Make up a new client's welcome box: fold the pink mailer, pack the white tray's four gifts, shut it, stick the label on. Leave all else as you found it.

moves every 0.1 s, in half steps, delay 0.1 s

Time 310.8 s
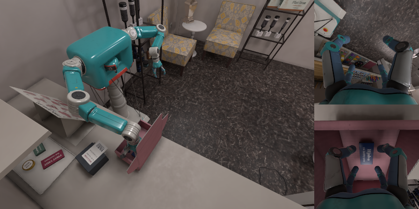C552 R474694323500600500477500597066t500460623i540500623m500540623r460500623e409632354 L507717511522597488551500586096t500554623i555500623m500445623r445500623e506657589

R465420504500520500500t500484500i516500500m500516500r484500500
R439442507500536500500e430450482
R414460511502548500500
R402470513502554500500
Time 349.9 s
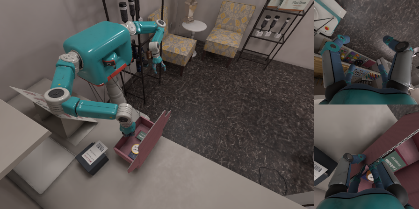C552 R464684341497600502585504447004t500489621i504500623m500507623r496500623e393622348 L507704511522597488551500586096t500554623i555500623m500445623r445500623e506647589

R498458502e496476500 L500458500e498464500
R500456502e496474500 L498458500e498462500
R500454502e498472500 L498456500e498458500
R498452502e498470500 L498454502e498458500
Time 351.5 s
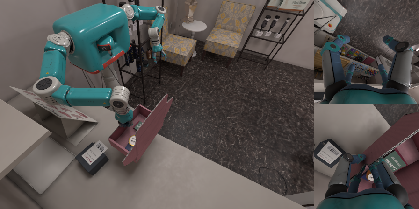C552 R464658341497600502585504447004t500488621i504500623m500507623r496500623e393607349 L507679511521597488551500586096t500554623i555500623m500445623r445500623e505620590

R498498518
R498500536
R498504556
R496504570
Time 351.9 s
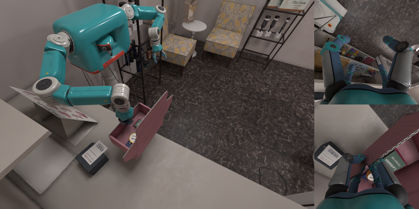C552 R464659346497600502585504447004t500489621i504500623m500507623r496500623e393607349 L507678511522597488551500586096t500554623i555500623m500445623r445500623e505620590

R497506582498498498500
R499508586
R496510588
R497508586
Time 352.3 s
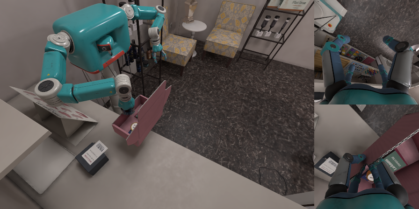C552 R463662364497600502585503448004t500488621i504500623m500507623r496500623e393610349 L507678512522597488551500586096t500554623i555500623m500445623r445500623e505620590

R497506586
R498508588
R499508586
R498508588
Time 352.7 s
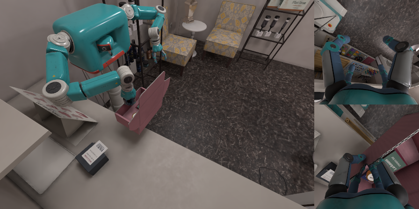C552 R463664383497600502585503448004t500489621i504500623m500507623r496500623e397613351 L507678512522597488551500586096t500554623i555500623m500445623r445500623e505620590

R496508588e536512518
R497508586
R497506580
R498506574
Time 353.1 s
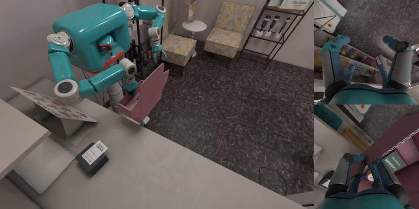C552 R462667401497600502585503448004t500489621i504500623m500507623r496500623e405617355 L507678512522597488551500586096t500554623i555500623m500445623r445500623e505619590

R498502558 L498498500
R498502540
R498498520
hold
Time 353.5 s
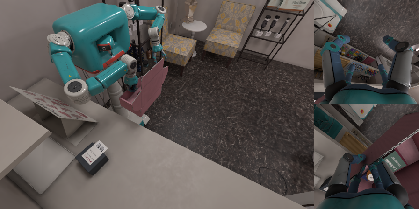C552 R462668412497600502585503448005t500488621i504500623m500507623r496500623e412620360 L507679511522597488551500586096t500554623i555500623m500445623r445500623e505620590

hold
hold
R500496502498500498500 B504500504
B516500515
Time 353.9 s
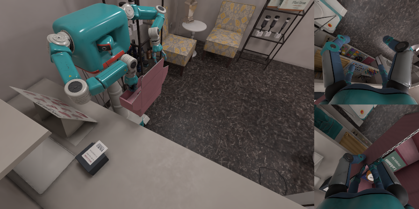C552 R462668412497600502585503448004t500488621i504500623m500507623r496500623e412620360 L507678511522597488551500586096t500554623i555500623m500445623r445500623e505620589

B529501529
B534501536
L504500501 B528500530
B515501515
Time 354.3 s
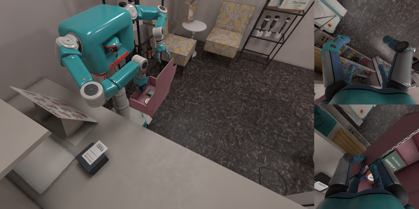C552 R479669411497600502589503455004t500489621i504500623m500507623r496500623e429620356 L515679514522597489544500590096t500554623i555500623m500445623r445500623e507620591

L489494504 B508502499
B510503497
L502498498 B517503499
L509500496 B525503501
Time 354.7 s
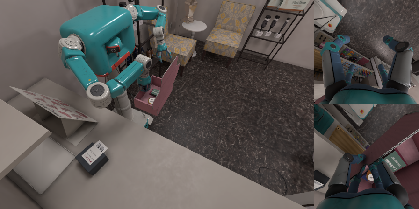C552 R483668411498600501590503457004t500488621i504500623m500507623r496500623e438620354 L517678514523597490542500591096t500554623i555500623m500445623r445500623e508620591

B531502500
B538502500
B544503500
B550503500
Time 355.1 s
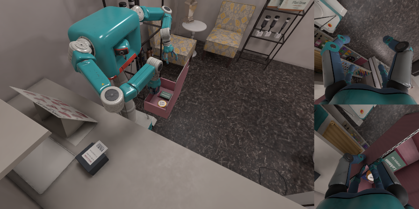C552 R499668406497600501591503459004t500489621i504500623m500507623r496500623e453620348 L530678510523597490540500592096t500554623i555500623m500445623r445500623e517620588

B555502497
B560502497
B563502500
B567502501
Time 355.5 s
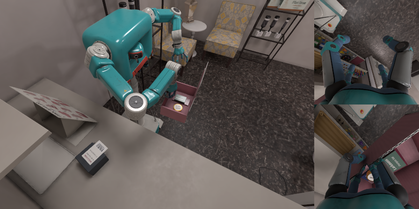C552 R524669398497600501592503462004t500489621i504500623m500507623r496500623e478620340 L552679503523597491537500593096t500554623i555500623m500445623r445500623e535620581

B570502500
B571502501
B574502502
B573502502
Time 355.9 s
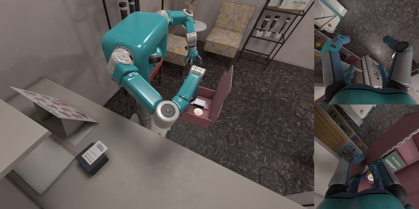C552 R554668389497600501594503465004t500489621i504500623m500507623r496500623e510620329 L579678495523597492534500594096t500554623i555500623m500445623r445500623e559620572

B573502502
B571502502
B569502501
B566501500
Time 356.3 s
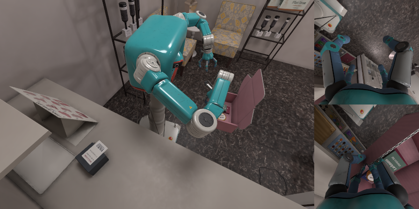C552 R585668381497600501595503468004t500489621i504500623m500507623r496500623e544620320 L606679487524597493530500595096t500554623i555500623m500445623r445500623e583620564

B564501499
B559501501
B555502501
B549502499
